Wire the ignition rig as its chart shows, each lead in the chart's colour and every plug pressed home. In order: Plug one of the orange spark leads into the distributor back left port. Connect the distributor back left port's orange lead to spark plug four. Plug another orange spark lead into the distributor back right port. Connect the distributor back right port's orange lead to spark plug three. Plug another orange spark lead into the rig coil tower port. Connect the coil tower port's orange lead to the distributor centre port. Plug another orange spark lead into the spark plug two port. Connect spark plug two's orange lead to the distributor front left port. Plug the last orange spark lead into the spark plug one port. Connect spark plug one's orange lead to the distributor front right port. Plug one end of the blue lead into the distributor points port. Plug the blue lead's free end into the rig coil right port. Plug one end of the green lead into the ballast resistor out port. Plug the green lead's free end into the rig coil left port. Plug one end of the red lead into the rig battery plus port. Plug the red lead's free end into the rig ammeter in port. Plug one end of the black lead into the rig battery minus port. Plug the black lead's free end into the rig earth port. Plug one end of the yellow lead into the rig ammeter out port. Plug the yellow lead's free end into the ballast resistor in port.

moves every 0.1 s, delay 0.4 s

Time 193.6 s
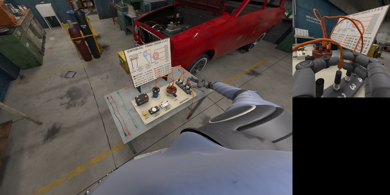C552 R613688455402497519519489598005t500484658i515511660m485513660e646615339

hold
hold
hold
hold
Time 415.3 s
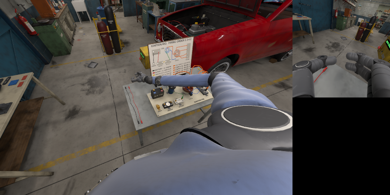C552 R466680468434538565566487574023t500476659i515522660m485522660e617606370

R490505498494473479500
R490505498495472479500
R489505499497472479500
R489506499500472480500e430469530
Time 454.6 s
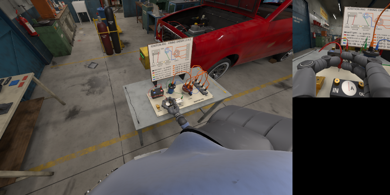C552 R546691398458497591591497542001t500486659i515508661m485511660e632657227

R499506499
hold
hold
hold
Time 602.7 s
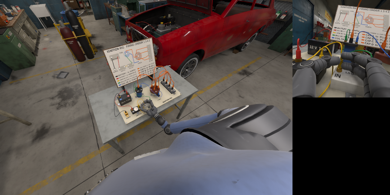C552 R492703398437494577577490563001t500486659i515508660m485511661e633644324

R500499499500500500500t500510493i500494495m500491494
Rt500498499i500506498m500503498
Rt500490500i500512499m500512499
Rt500488501i500514500m500513500
Rt500490501i500512501m500511501
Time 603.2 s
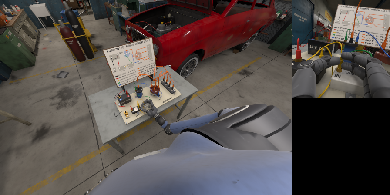C552 R492703397437495577577490563001t500486659i515508660m485511661e633643324

Rt500496500i500506501m500505501
R500498497m500501501
R506492489t500501500
R514485481m500499500
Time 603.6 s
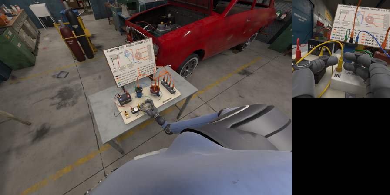C552 R493703397437495577577490563018t500478659i515518659m485519659e633643324

R521473473
R524464469e529473496
R525461468e529470497
R523464472
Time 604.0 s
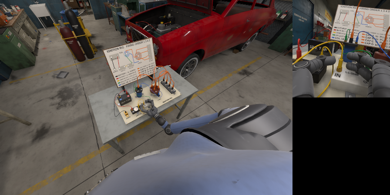C552 R493702395437495577577490563027t500474658i515524660m485524661e634643323

R519469476
R514476482
R507487489
hold
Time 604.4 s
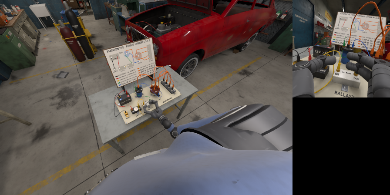C552 R503689384437496577577490563026t500475659i515524660m485524660e645633321

hold
R499499499
hold
hold
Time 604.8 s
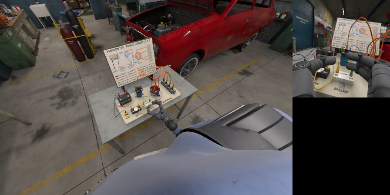C552 R509680377437496577577490563026t500475659i515524660m485524660e653625320

hold
hold
hold
hold
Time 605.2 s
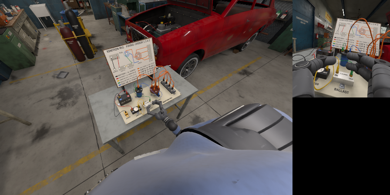C552 R509680376437495577577490563026t500475659i515524660m485524660e652625319

hold
hold
hold
hold
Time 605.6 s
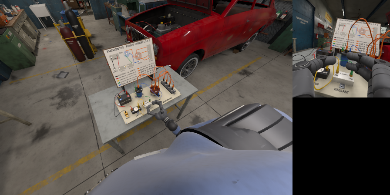C552 R509680376437495577577490563026t500475659i515524660m485524660e652625319

hold
hold
hold
hold
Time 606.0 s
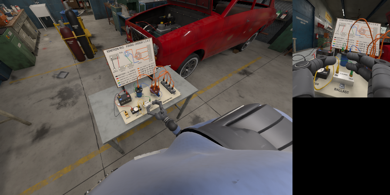C552 R509680376437495577577490563026t500475659i515524660m485524660e652625319

done
